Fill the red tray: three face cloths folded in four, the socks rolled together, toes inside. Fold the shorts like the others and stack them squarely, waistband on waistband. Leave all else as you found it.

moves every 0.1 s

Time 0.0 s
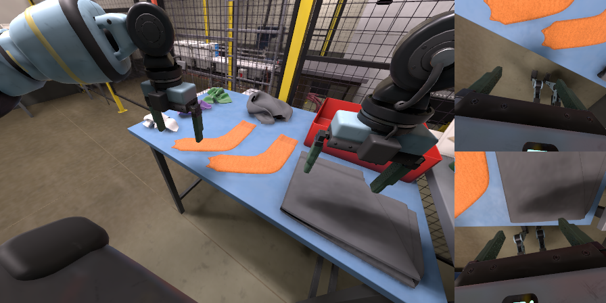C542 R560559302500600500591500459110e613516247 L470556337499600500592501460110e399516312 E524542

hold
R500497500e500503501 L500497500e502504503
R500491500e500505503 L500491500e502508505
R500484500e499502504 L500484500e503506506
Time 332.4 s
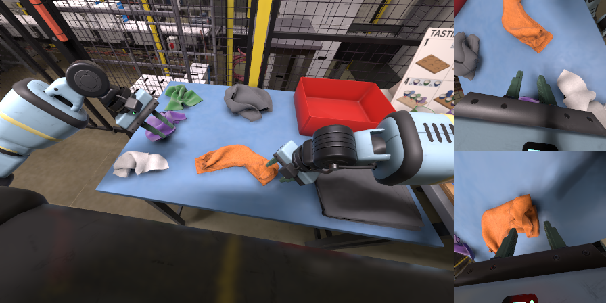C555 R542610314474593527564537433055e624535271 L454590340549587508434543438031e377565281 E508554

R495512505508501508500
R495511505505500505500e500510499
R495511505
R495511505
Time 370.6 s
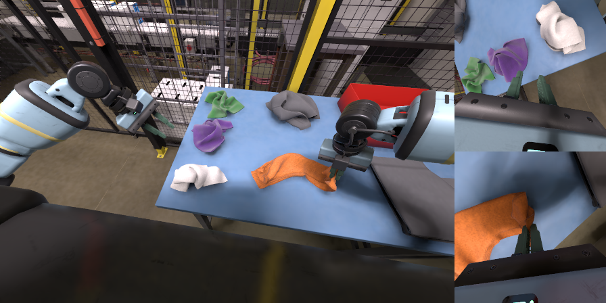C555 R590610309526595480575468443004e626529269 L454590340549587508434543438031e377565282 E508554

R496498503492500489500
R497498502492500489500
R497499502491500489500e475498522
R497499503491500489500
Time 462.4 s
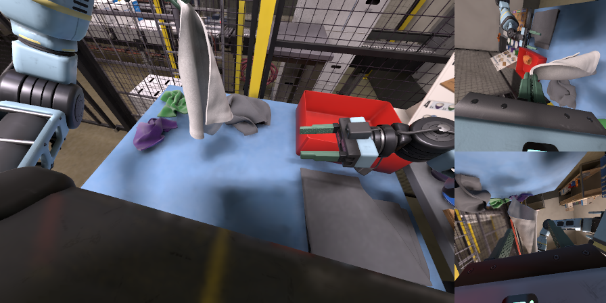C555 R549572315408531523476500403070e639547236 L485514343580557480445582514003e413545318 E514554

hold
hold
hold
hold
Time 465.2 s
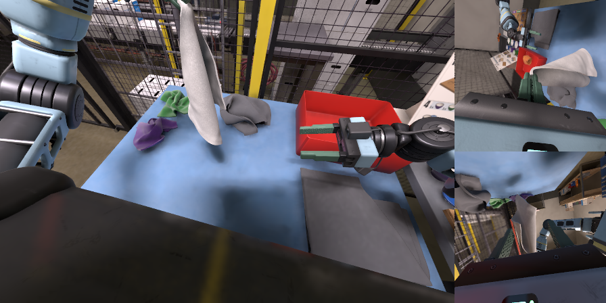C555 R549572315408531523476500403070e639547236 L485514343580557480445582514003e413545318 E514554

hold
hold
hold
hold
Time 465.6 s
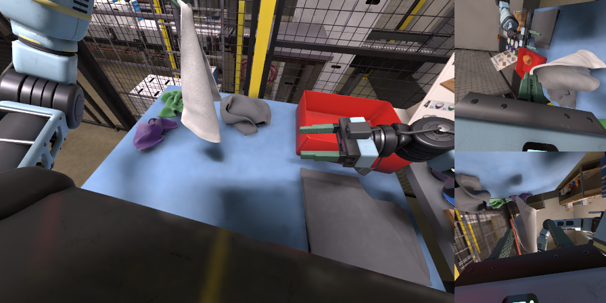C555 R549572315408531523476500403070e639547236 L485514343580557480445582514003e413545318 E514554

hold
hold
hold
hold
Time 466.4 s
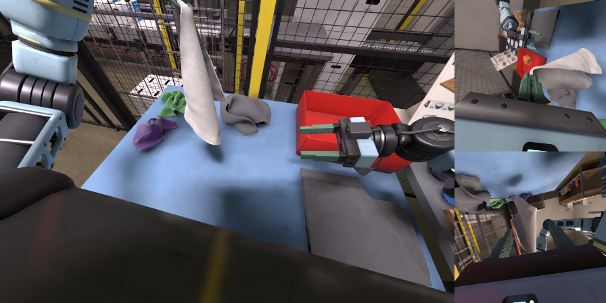C555 R549572315408531523476500403070e639547236 L485514343580557480445582514003e413545318 E514554

hold
hold
hold
hold
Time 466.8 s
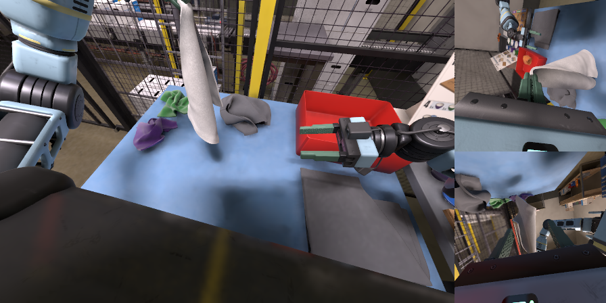C555 R549572315408531523476500403070e639547236 L485514343580557480445582514003e413545318 E514554

hold
hold
hold
hold
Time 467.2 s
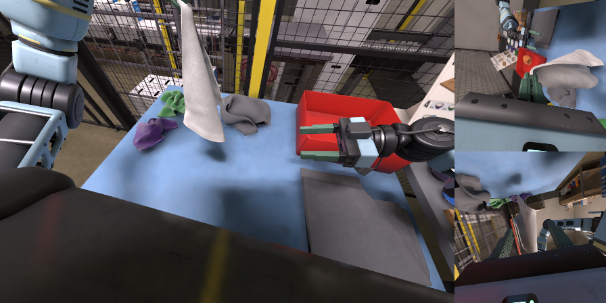C555 R549572315408531523476500403070e639547236 L485514343580557480445582514003e413545318 E514554

hold
hold
hold
hold
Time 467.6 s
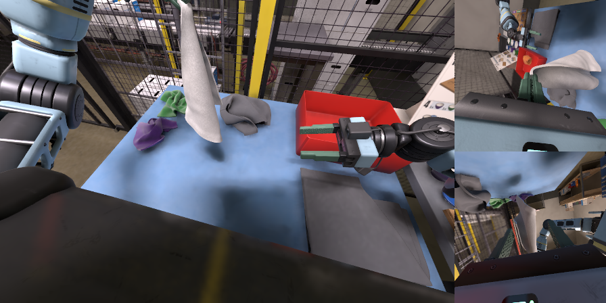C555 R549572315408531523476500403070e639547236 L485514343580557480445582514003e413545318 E514554

R493505508500500499500 L500508499500500501500
R486509516499501498500 L500516498
R483511519499501497500 L499519499500500501500
R483511518499501497500 L498519498
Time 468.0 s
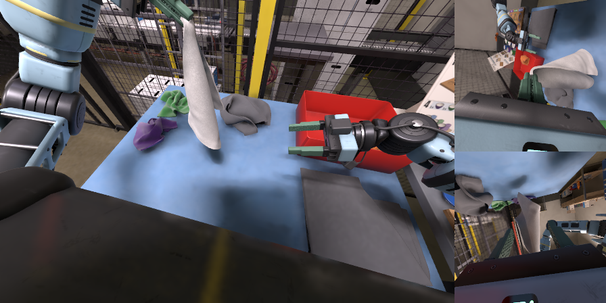C555 R543576321409534524475500403070e636547243 L485521343579558480443581514003e412548317 E514554

R484512517499501497500 L499518497501500501500
R484512517499501497500 L500518498501500502500
R483511518500501498500 L500518498
R483511519500501498500 L499519498500500501500
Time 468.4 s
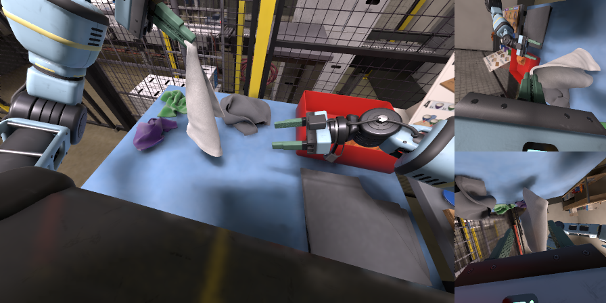C555 R536581329411537524474500404070e631549253 L485529341578560481442580515003e409554316 E514554

R484511518499501497500 L499519498500500501500e492509494
R485510517499501497500 L499517498
R491506510500501498500 L499510499500500501500
hold
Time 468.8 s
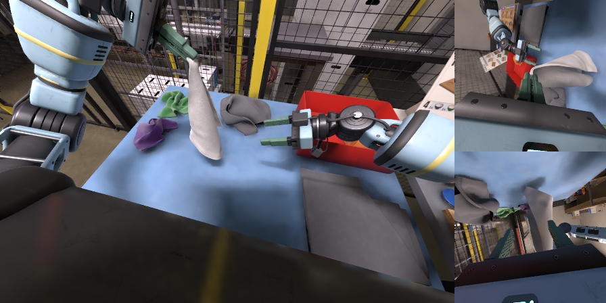C555 R531585335412541525473500404070e625549260 L485535341577561481441579514003e406558314 E514554

hold
hold
hold
L500500500
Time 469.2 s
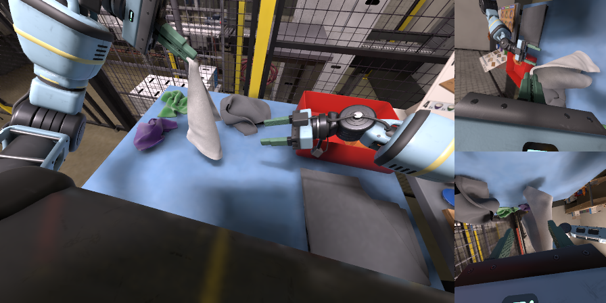C555 R531585335412541525473500404070e625549260 L485535341577561481440579514003e406558314 E514554

hold
R500500500
hold
hold
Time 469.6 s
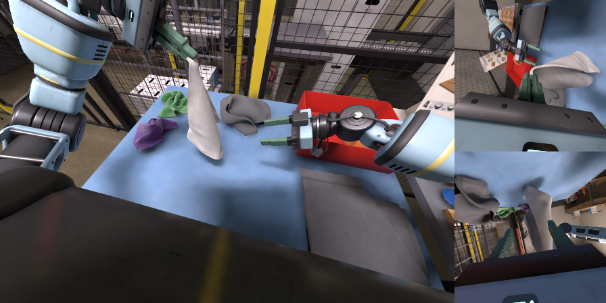C555 R531585335412541525473500404070e625549260 L485535341577561481440579514003e406558314 E514554

hold
hold
hold
hold
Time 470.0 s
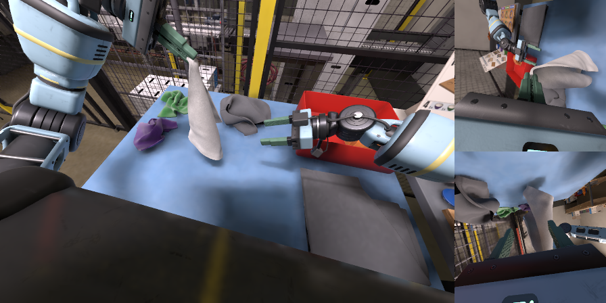C555 R531585335412541525473500404070e625549260 L485535341577561481440579514003e406558314 E514554

hold
hold
hold
hold
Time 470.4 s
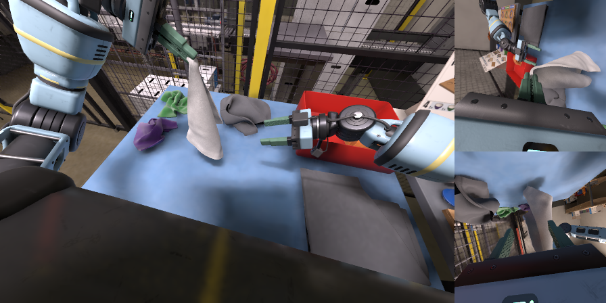C555 R531585335412541525473500404070e625549260 L485535341577561481440579514003e406558314 E514554

hold
hold
hold
hold
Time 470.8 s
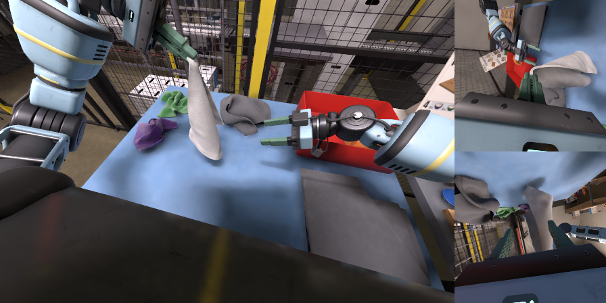C555 R531585335412541525473500404070e625549260 L485535341577561481440579514003e406558314 E514554

hold
hold
hold
hold
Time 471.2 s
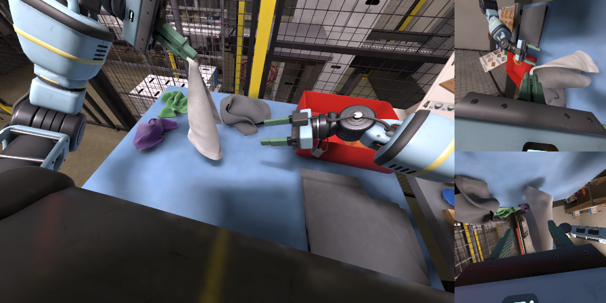C555 R531585335412541525473500404070e625549260 L485535341577561481440579514003e406558314 E514554

hold
hold
hold
hold
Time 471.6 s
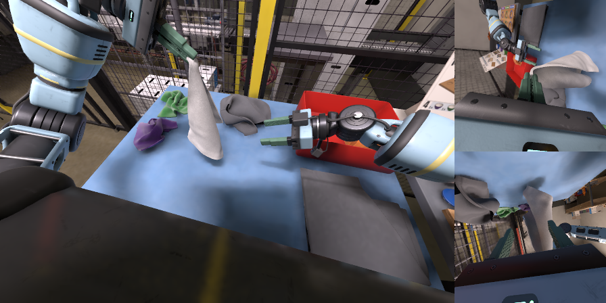C555 R531585335412541525473500404070e625549260 L485535341577561481440579514003e406558314 E514554

hold
hold
hold
hold
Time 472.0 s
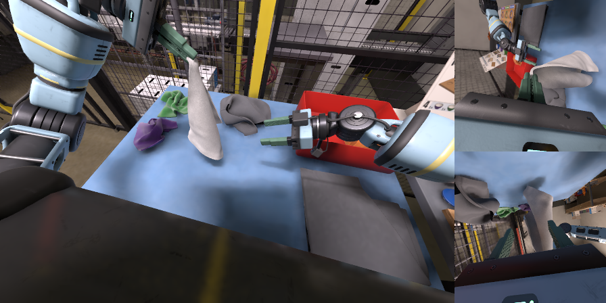C555 R531585335412541525473500404070e625549260 L485535341577561481440579514003e406558314 E514554

hold
hold
hold
hold
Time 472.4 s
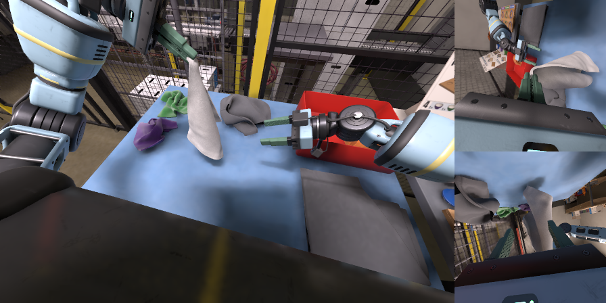C555 R531585335412541525473500404070e625549260 L485535341577561481440579514003e406558314 E514554

hold
hold
hold
hold
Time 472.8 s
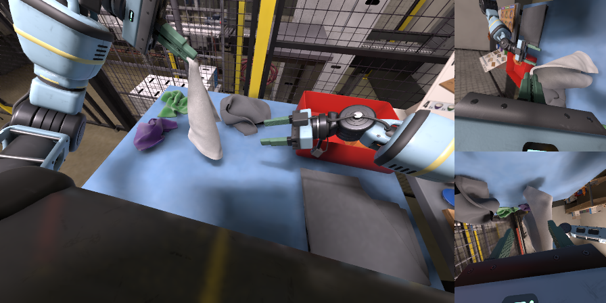C555 R531585335412541525473500404070e625549260 L485535341577561481440579514003e406558314 E514554

R489499510500500501491
R478498520500499501483
R474497523500498501500e476501525
R474496523501498502489e476501523
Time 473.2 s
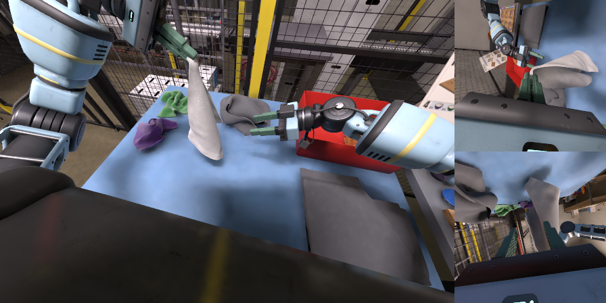C555 R522584343411539523475500403046e618550268 L485535341577561481440579514003e407558314 E514554

R475496523501499502500
R475497521500499501497
R475501516501500502500
R474506510501500502497
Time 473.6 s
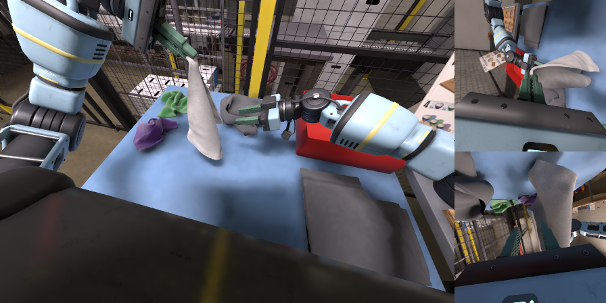C555 R511583351410536522476500403038e607552276 L485535341577561481440579514003e407558314 E514554

R474507508500500502500
R476506507500501502500
R486504504
R496501501
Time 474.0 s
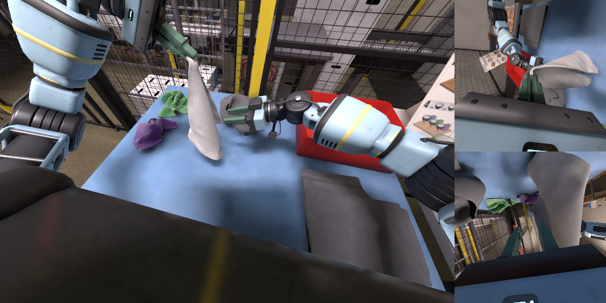C555 R503585353409534523475500403038e599555280 L485535341577561481440579514003e407558314 E514554

hold
hold
hold
hold
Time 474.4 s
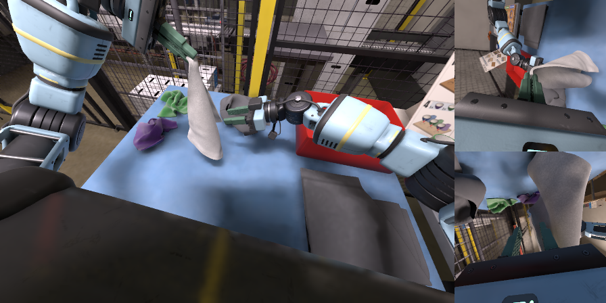C555 R502585353409534523475500403038e599555280 L485535341577561481440579514003e406558314 E514554

hold
R500500500
hold
hold
R493503501501500501500
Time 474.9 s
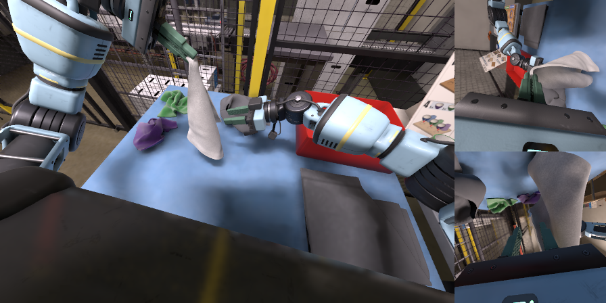C555 R503585353409534523475500403038e599555280 L485535341577561481440579514003e406558314 E514554

R487506502501500502497
R484507502
R485506503500500501500
R484506502500500501500
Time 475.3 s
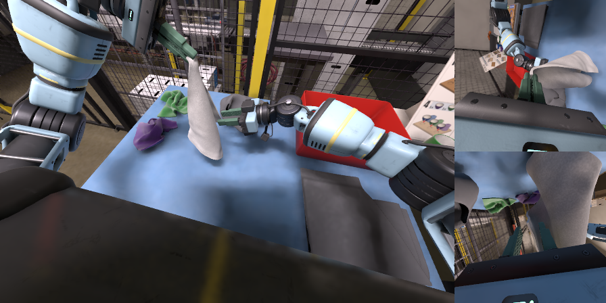C555 R496588354408532523476500403035e594558282 L485535341577561481440579514003e406558314 E514554

R486506502500500502500
R491503501
hold
hold
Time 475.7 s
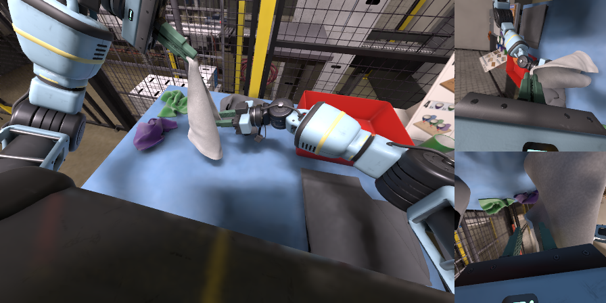C555 R492590354408531523476499403035e591561283 L485535341577561481440579514003e406558314 E514554

R500500499501500500491
hold
R500500500
hold
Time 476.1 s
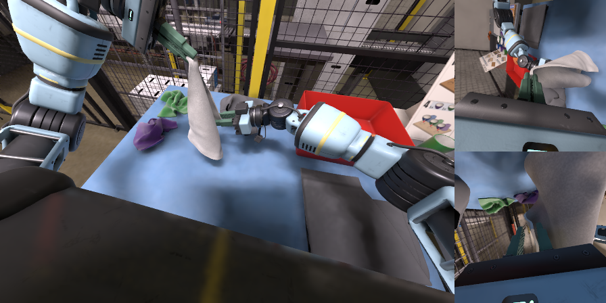C555 R492590354408530523476500403026e591561282 L485535341577561481440579514003e406558314 E514554

R500500500500500500491
hold
R500500500500500500493
hold
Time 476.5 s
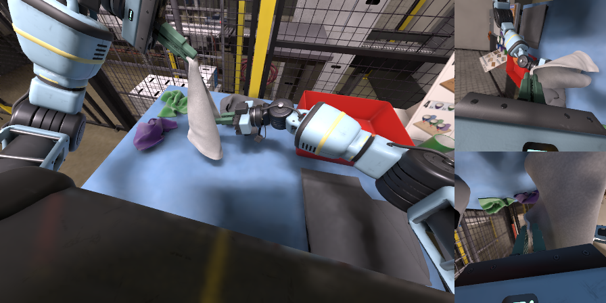C555 R492590354408530523476500403009e591561282 L485535341577561481440579514003e406558314 E514554

R500500500499500500491
hold
hold
hold
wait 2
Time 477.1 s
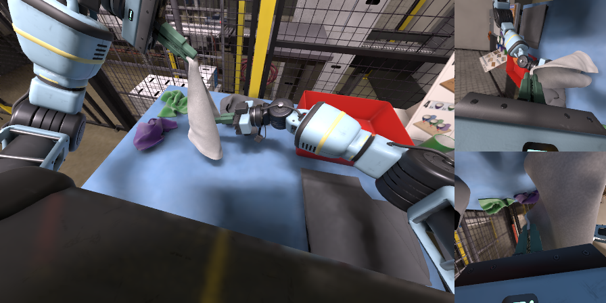C555 R492590354408531523476499403003e591561283 L485535341577561481440579514003e406558314 E514554

hold
hold
R510496495499500495500 L498500501502501500500
R521491491498500491500 L496500502503502501500
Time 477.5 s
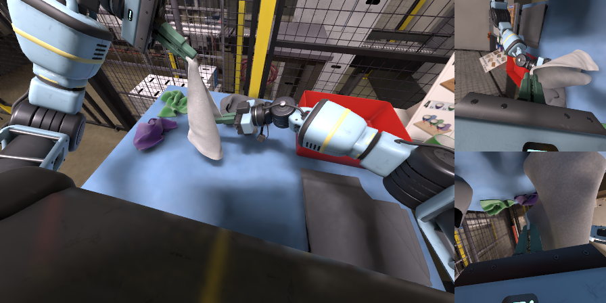C555 R495588353409535523475500403003e593558282 L484535341576562481440579516003e406558314 E514554

R526488490498500490500 L495499502504503501500
R524490489497500489500 L495500502504503501500
R524489490497500489500e516461496 L494500502503502501500
R524488490498500489500e514461494 L494501502503502501500
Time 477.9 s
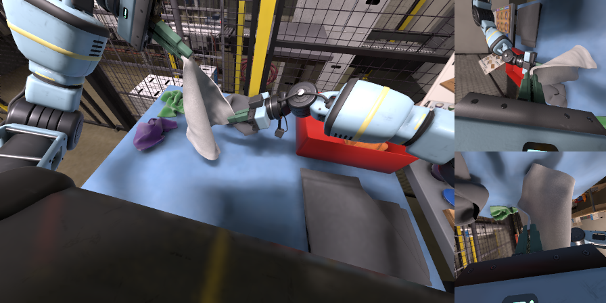C555 R506583348416550522475500403003e602542281 L482535342575564481440577522003e406557314 E514554

R522487489500501488500e512457492 L494503503503503501500
R521484489502503486500e509453491 L494506503503503501500
R521483490503504485500e506450489 L493508503503502501500
R520482490503503485500e502448486 L493508503504502501500
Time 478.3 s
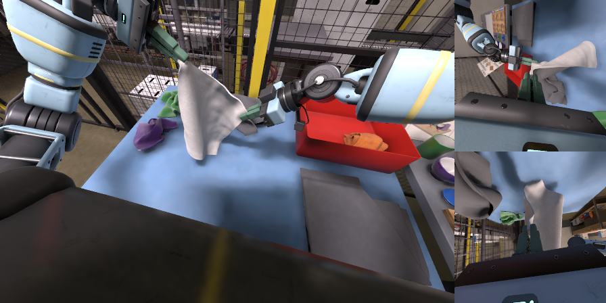C555 R516576344429565527472509405003e606522276 L479537344573566482440575528003e405557313 E514554

R520483490504503486500e497448485 L493508503504503501500
R520483490504504486500e493450484 L493507503503503500500
R516482492502504486500e490457485 L494507503503502501500e493500496
R511482493501503486500e488466488 L495509503503502502500e492498497
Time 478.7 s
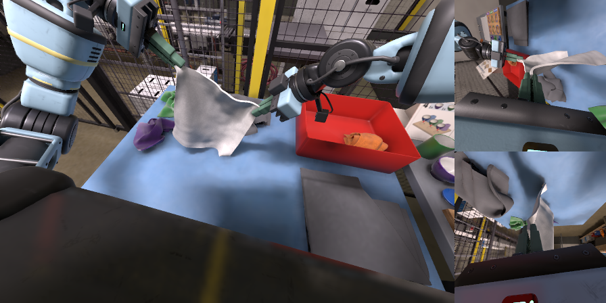C555 R523568340446577534469519407003e604502270 L476541345571568482440572534003e403558312 E514554

R509481494501502487500e489472489 L496509503504503502500e492497497
R509481494501502487500e491477490 L497510503504503501500e493498497
R509481494502503487500e491480491 L497509502504502501500
R508482494501503487500e492484492 L496510502503502501500
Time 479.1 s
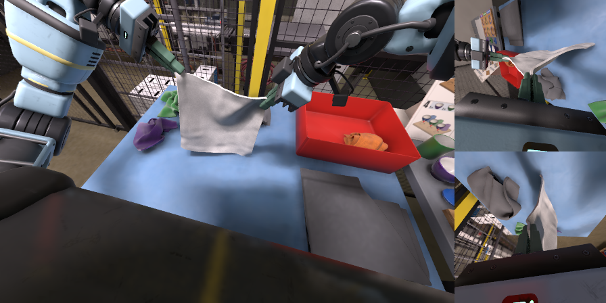C555 R527560337463585537470527408003e600491265 L474545346569570483440569541003e400557311 E514554

R505482495499502487500e491488496 L496510503503502501500
R503483496498502487500e488491500 L497511504503503500500
R502483497498502487500e487493502 L497511504
R501485497498502487500e486495504 L497511504502502500500
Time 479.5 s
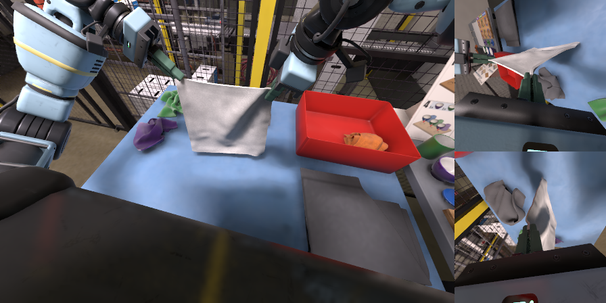C555 R529552335482592536473530409003e595487264 L473550347569571483442568545003e399559309 E514554

R500490498 L499506502
hold
R501500500500500499500
L500500500
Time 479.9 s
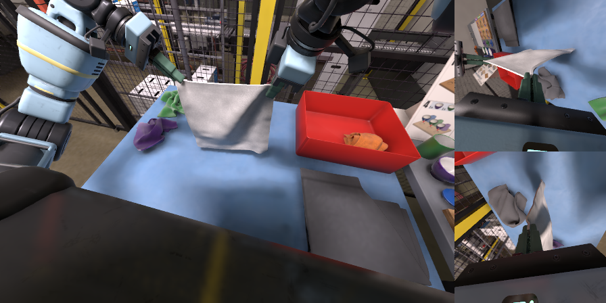C555 R529551335487593535474531409003e593486265 L473551348568571483442567546003e398560309 E514554

R500500500500500500500
hold
hold
hold
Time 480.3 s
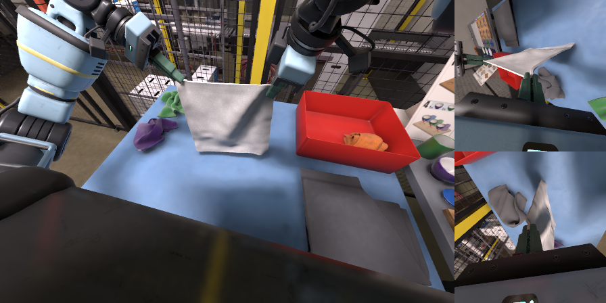C555 R529551335487593535474531409003e593486265 L473551348568571483442567546003e398560309 E514554

hold
hold
hold
hold
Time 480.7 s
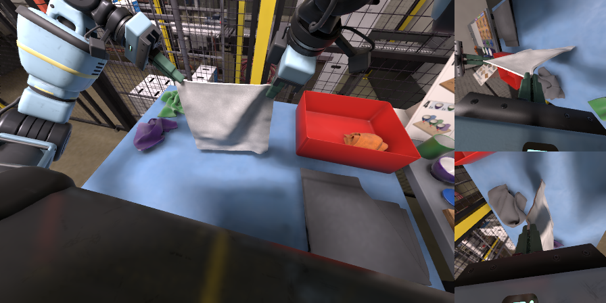C555 R529551335486593535474531409003e593486265 L473551348568571483442567546003e398560309 E514554

hold
hold
hold
hold
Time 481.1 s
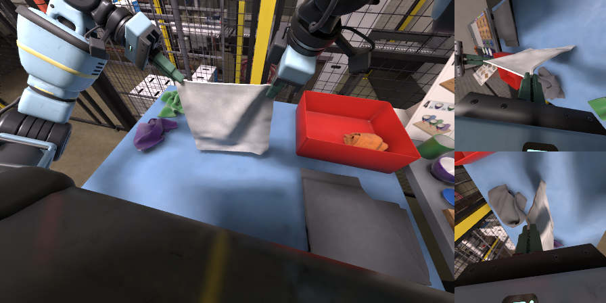C555 R529551335486593535474531409003e593486265 L473551348568571483442567546003e398560309 E514554

hold
hold
hold
hold
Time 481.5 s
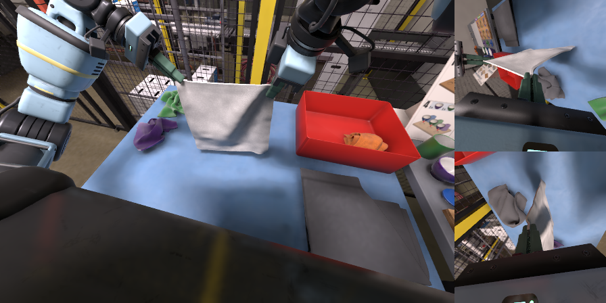C555 R529551335486593535474531409003e593486265 L473551348568571483442567546003e399560309 E514554

hold
hold
hold
R501503506500500499500e501508506 L502500506
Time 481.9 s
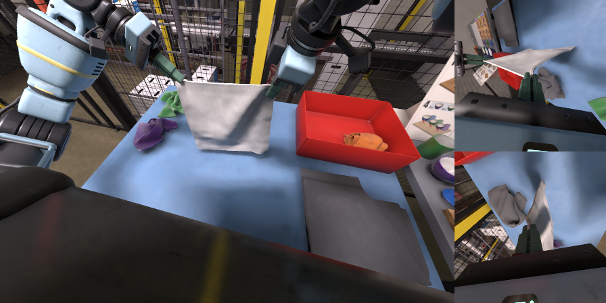C555 R529551335487593535474531409003e593486265 L473551348568571483442567546003e399560309 E514554

R503507511499500498500e501515512 L503501513501500499500
R503509514 L504502516
R503508514500500499500 L504501515501499500500
R503508512500500498500 L504501514502499500500
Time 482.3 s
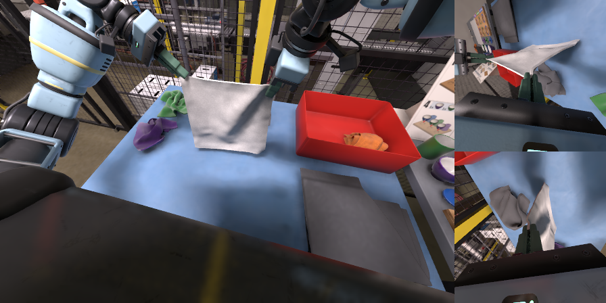C555 R530555341489594534474530408003e592491270 L475551355569571484442567547003e402559311 E514554

R503507512499501498500 L503501514
R503507511 L503503512
R503506510 L503505510
R503505510 L503506509
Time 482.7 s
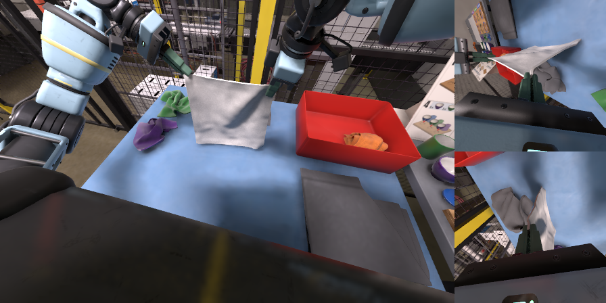C555 R532558346490594533474529408003e590494273 L476553360569571485442567547003e405558313 E514554

R502505508 L502506508
R500506502 L500506503
R498507496 L499506497
R498506493 L498506493
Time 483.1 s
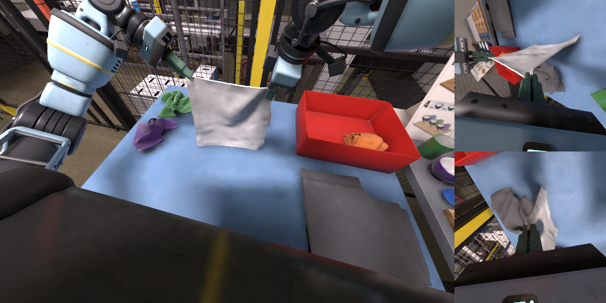C555 R532560346490594533474530408003e590495274 L476556360569571485442567547003e406559313 E514554

R498506492 L498506491
R497506488499500499500 L497507487499498500500
R496506483497500499500 L495506483498496500500
R496505480496500499500 L494505480497495500500
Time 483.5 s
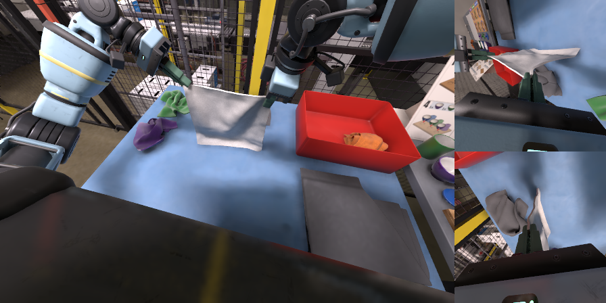C555 R530563340491595530474527407003e591495273 L474559354570570487440567543003e401563309 E514554

R495505479496499499500 L494505479497496501500
R495505480496499499500 L495505480497496501500e482504487
R495506480496500499500 L495506481497496501500e481503486
R495509481496500499500 L495509481498497500500
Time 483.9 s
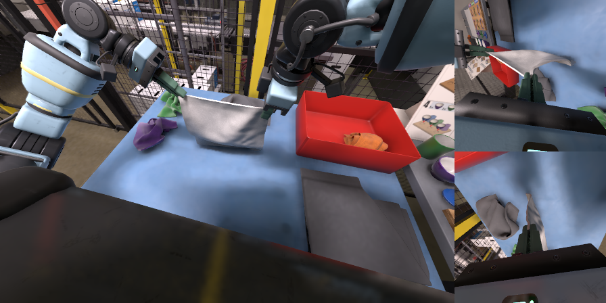C555 R528566331493597525475522406003e591493272 L472561345570571489437568537003e393565304 E514554

R495512482497500499500e497496499 L496511482
R496513482497500499500 L495513483
R496512482497500499500 L495513483
R496513482497500499500 L496513482
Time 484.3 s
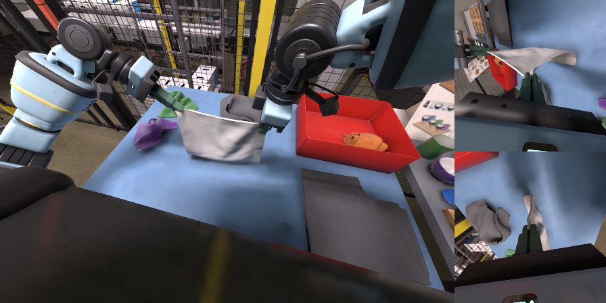C555 R526571323494598521475519405003e590492272 L470567337570570489437569536003e386568297 E514554

R496513482497500499500 L495512482
R495512482497500500500 L495512482
R495512483497500500500 L496513483
R496514484497500499500 L496514484499498501500
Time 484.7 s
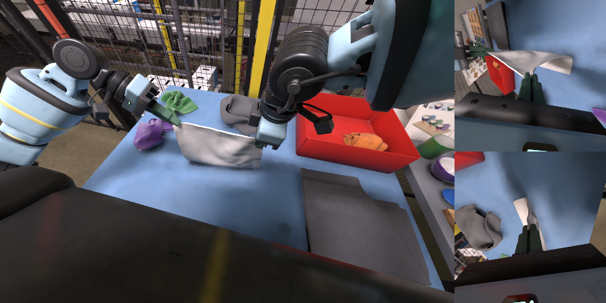C555 R524577316495598517475515404003e589493272 L468573330570571489437569536003e380569290 E514554

R496516484497500499500 L496515485497497502500
R496516485497500499500 L496515485496496503500
R497515485 L496515485496496503500
R497515485498500500500e494500502 L496515485496496502500
